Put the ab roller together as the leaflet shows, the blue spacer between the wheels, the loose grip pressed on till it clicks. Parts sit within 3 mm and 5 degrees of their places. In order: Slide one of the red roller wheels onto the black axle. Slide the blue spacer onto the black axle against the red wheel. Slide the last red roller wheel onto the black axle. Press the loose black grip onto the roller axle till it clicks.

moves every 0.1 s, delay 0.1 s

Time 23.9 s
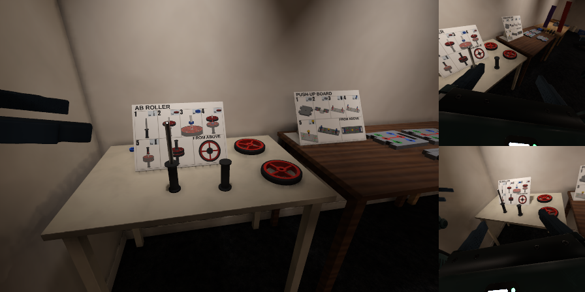C525 R569520303444521580582498558110e627578259 L454520315565532569571507430110e389571281 E494525

hold
R500497500 L500498500
R500491500e500491500 L500491500e500491500
R500484500e499484500 L500483500e500483499
R500478500e500478500 L500477500e500478500
R500474500e502473500 L500474500e500474502
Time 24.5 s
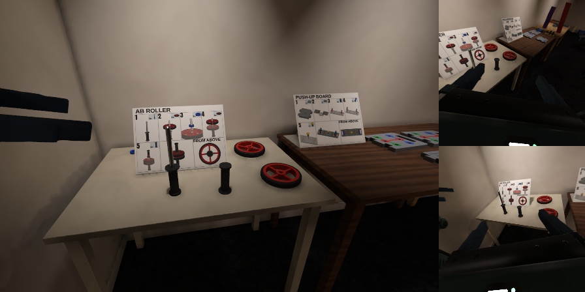C525 R569520303444521580582498558110e627579259 L454520315565532569571507430110e389572281 E494525

R500475500e502474500 L500476500e500475501
R500479500e500478500 L500479500e500479500
R500480500e500480500 L500480500e500480500
R500480500e500480500 L500480500e500480500
R500482500e499483500 L500482500e500482499
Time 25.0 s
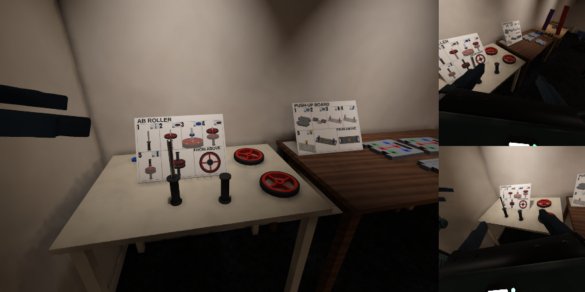C525 R569519303444521580582498558110e628576259 L454518315565532569571507430110e389570281 E494525

R500488500e496490501 L500488500e500488497
L500495500
hold
hold
hold
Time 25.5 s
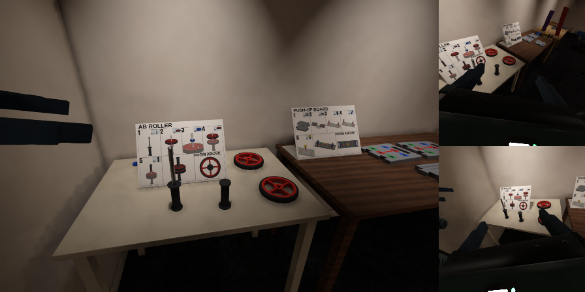C525 R569521303444521580582498558110e627578260 L454520315565532569571507430110e389571281 E494525

hold
hold
B501498500
B503496499
B506493498
B508490498
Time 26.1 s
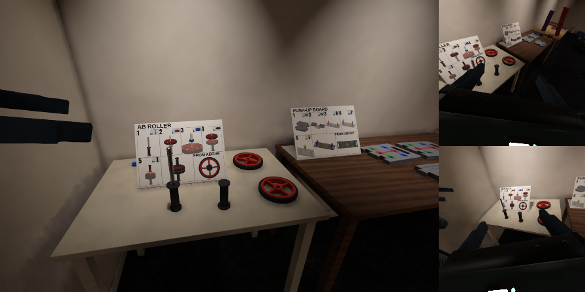C525 R569520303444521580582498558110e627578260 L454520315565532569571507430110e389571281 E494525

B509487498
B511485497
B513483496
B515480496
B516478496
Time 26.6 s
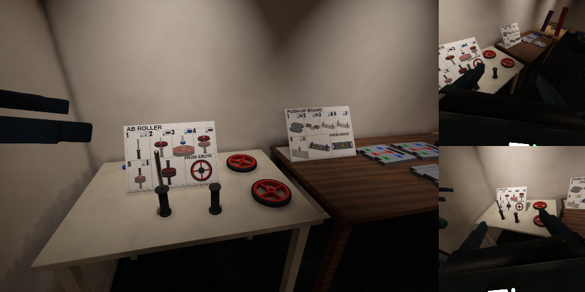C525 R569520303444521580582498558110e627578260 L454520315565532569571507430110e389571281 E494525

B518476495
B519474495
B521472495
B522470494
B524468493
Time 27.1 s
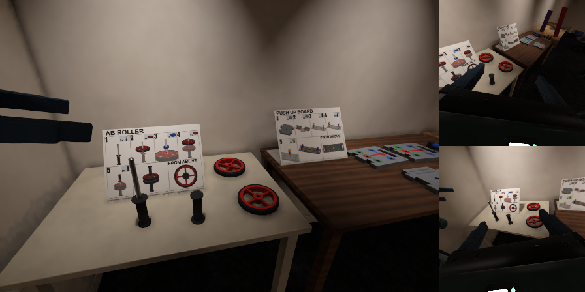C525 R569520303444521580582498558110e626578258 L454520315565532569571507430110e387571279 E494525

B525466493
B526465493
B526464493
B527463493
B528462493
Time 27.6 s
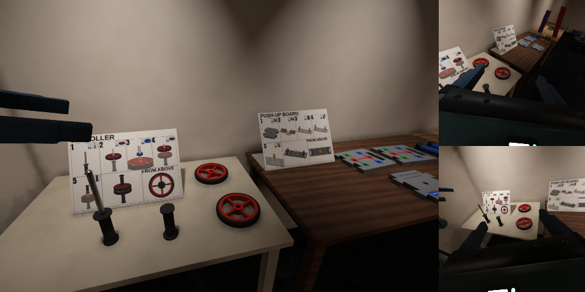C525 R569520303444521580582498558110e625578258 L454520315565532569571507430110e387571279 E494525

B528462492
B528461492
B529461492
B529461492
B529461492
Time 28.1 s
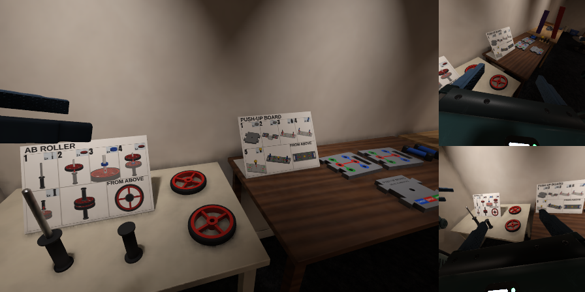C525 R569521303444521580582498558110e627578259 L454520315565532569571507430110e389571281 E494525

B529461493
B529461493
B528461492
B527462492
B527464493
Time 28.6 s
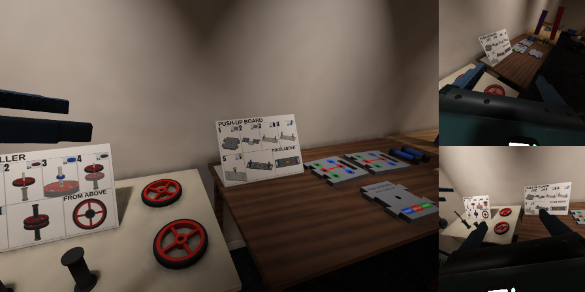C525 R569521303444521580582498558110e627578259 L454520315565532569571507430110e389571281 E494525

B526465493
B525466493
B524468494
B523470494
B521471494
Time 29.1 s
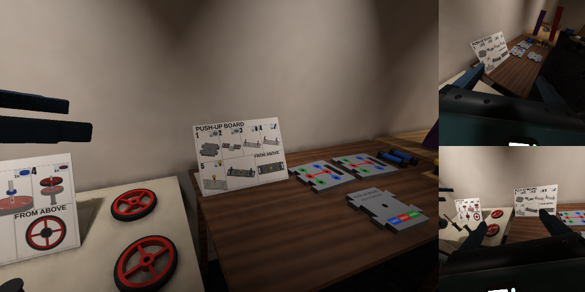C525 R569521303444521580582498558110e627578259 L454520315565532569571507430110e389571281 E494525

B520473495
B518475495
B517477495
B515479496
B514482497
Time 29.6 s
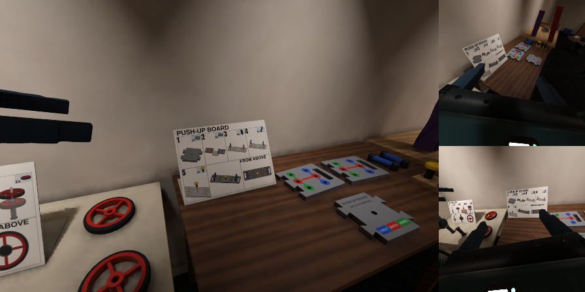C525 R569521303444521580582498558110e627578259 L454520315565532569571507430110e389571281 E494525

B512484497
B510487497
B508490498
B506492498
B504494499
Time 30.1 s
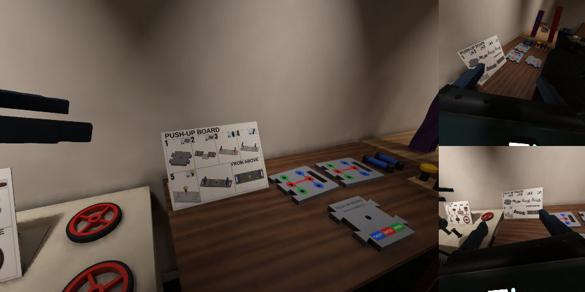C525 R569520303444521580582498558110e627578259 L454520315565532569571507430110e389571281 E494525

hold
hold
hold
hold
hold
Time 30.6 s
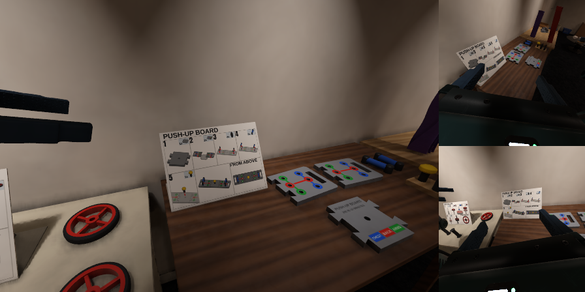C525 R569520303444521580582498558110e627578260 L454520315565532569571507430110e389571281 E494525

E503500
E521500
E551501
E584501
E607501
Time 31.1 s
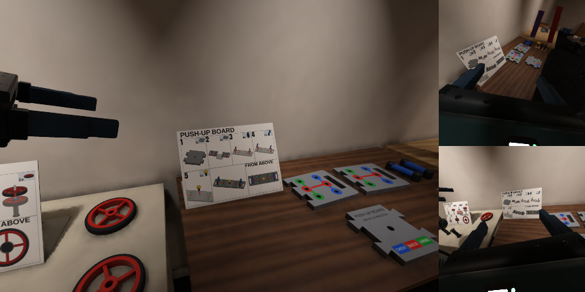C525 R581520289459521589591498542110e630578237 L469520322576532556557507418110e400571300 E504525

E614501
E600501
E570501
hold
hold
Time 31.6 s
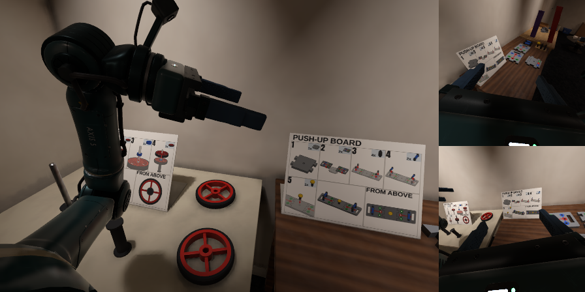C525 R598520246504521598600498496110e618578177 L515520327594532514513507401110e443571339 E532525

hold
hold
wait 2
L502501501500500500491
L510507504499498502500
L520514509497495503477
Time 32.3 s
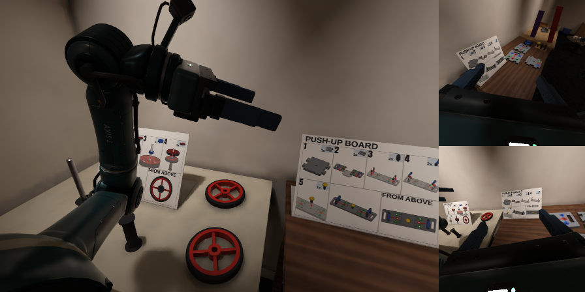C525 R599520244506521598600498494110e617578175 L517520327594533513511507401102e445571340 E533525

L530521515496492505500
L536527521495490506473
L536532524494489507500
L532536527493488507470
L527538531493488507500
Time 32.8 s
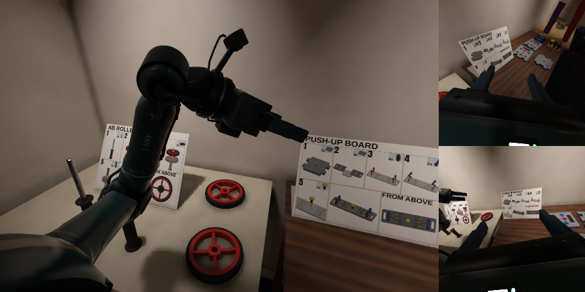C525 R599520244506521598600498494110e617578175 L535534337586545525528500404061e451574340 E533525

L523540533494488508485e511512496
L517542535493487509500
L511543537493486509500
L504544538493486508500
L499544539493487508500
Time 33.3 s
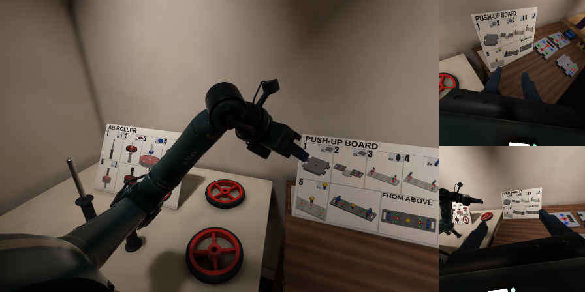C525 R599520244506521598600498494110e617578175 L544557356570561537551494414042e455579338 E533525

L494543539493487508500
L490543538494488508500
L486541538494488507500
L483540538494489507500
L482540538495489507500
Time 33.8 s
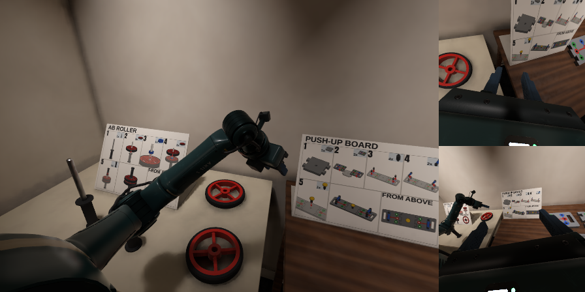C525 R599520244506521598600498494110e617578175 L540578375553574542568492427042e453582336 E533525

L482539537495489507500
L482539537494489507500
L481539537494489507500
L482539536495489506500e510502499
L482538535495490506500
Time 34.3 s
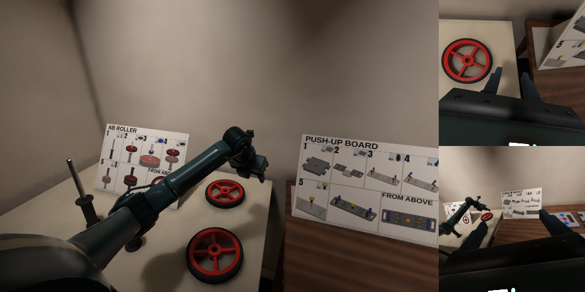C525 R599520244506521598600498494110e617578175 L529603397531585541584496446042e454583336 E533525

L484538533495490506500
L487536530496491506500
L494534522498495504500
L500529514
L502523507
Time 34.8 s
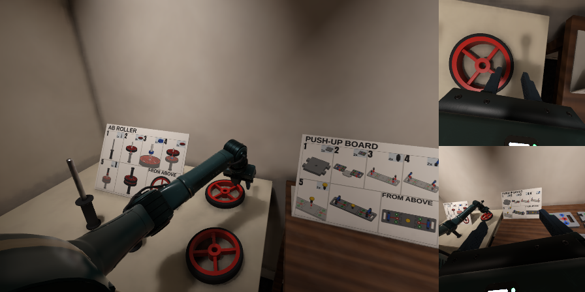C525 R599520244506521598600498494110e617578175 L522622412518591538591500458042e462582336 E533525

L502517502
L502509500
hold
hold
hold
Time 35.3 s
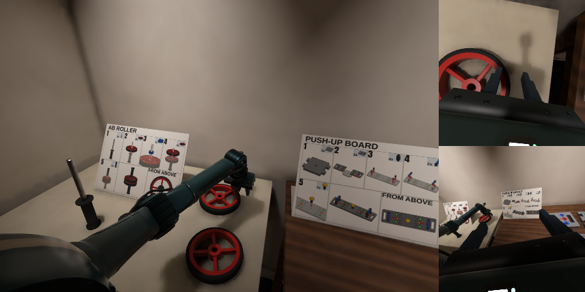C525 R599520244506521598600498494110e617578175 L523630413518591538591500458042e464583336 E533525

hold
hold
L494500490500497500500
L487501480500495500500
L484500476500494500500
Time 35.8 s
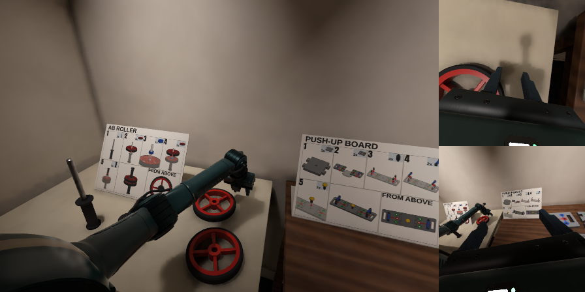C525 R599520244506521598600498494110e617578175 L521629410516591539592500460042e459586334 E533525

L486501478500494500500
L492507488499496500500
L497514498
L500517501
L500519500500500500460
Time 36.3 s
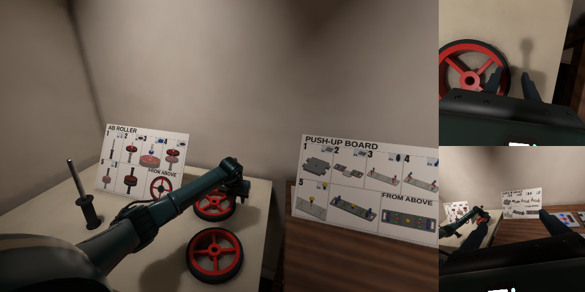C525 R599520244506521598600498494110e617578175 L517631404514590540594500467042e453589332 E533525

L500521500499500500460
L501521499497501500462
hold
hold
hold
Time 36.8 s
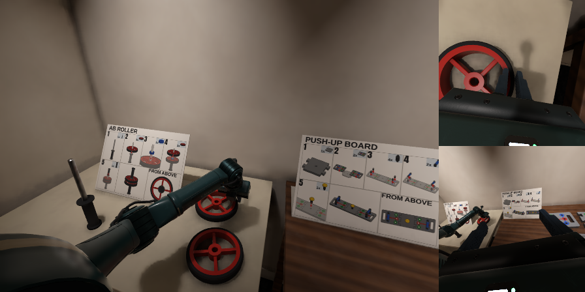C525 R599521244506521598600498494110e617578176 L517631405514589542594501467008e453590333 E533525

hold
hold
L500519497
L499511497e503505497
L499501497
L496487496
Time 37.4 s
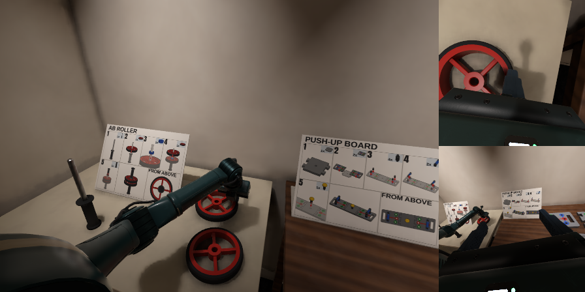C525 R599520244506521598600498494110e617578175 L516631404514590541594500467000e453590332 E533525

L493474497
L492472498
L493480498
L496490499
L499497500
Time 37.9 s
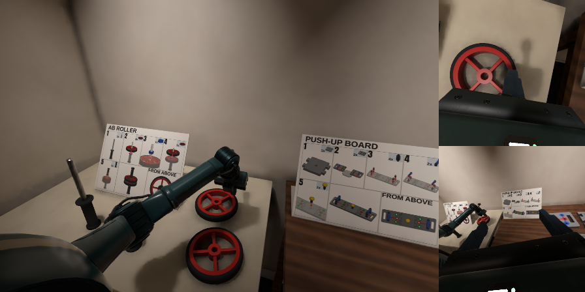C525 R599520244506521598600498494110e617578175 L513621403514591540594500467000e449587333 E533525

hold
hold
L500500500500500500540
L500500500500500500540
L500500500500500500540
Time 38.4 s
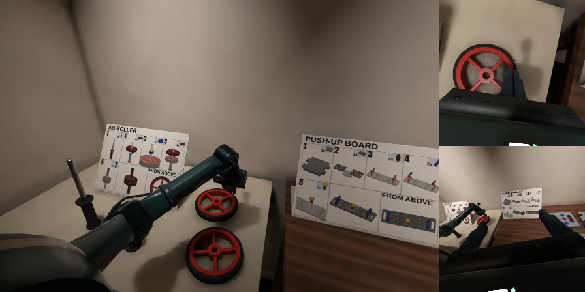C525 R599520244506521598600498494110e617578175 L513620403514591540594500467007e449587334 E533525

hold
hold
hold
hold
hold
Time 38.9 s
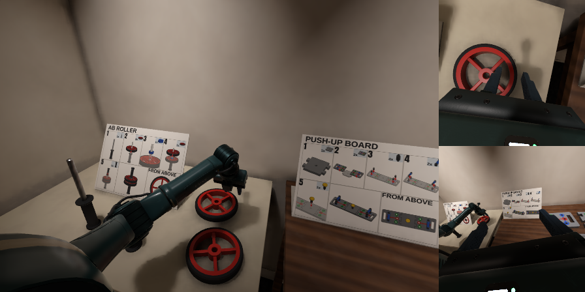C525 R599520244506521598600498494110e617578175 L513620403514591540594500467042e449587334 E533525

L501501499
L502502491
L503505483
L503513486
L503521493
L502523499
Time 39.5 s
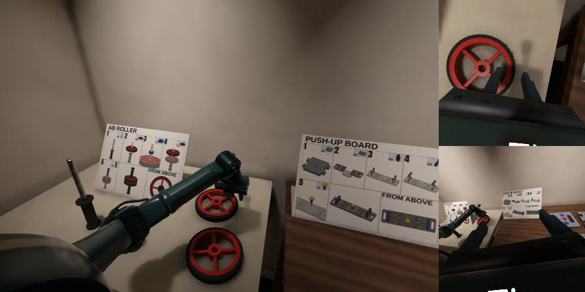C525 R599520244506521598600498494110e617578175 L514624398514591540594500467042e448589332 E533525

L501520502
L501517502
L501515500
L500515500
L500513500
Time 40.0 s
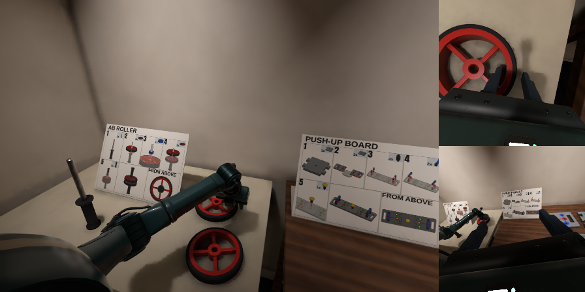C525 R599520244506521598600498494110e617578175 L515634398514591540594500467042e448593330 E533525

L500508500
hold
hold
L500500500500500500460
L500500500500500500460
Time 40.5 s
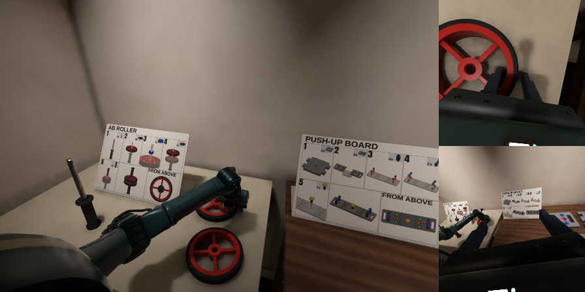C525 R599520244506521598600498494110e617578175 L515637398514591540594500467041e449594329 E533525

L500500500500500500463
hold
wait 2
L500498500
L499490500
L498480500
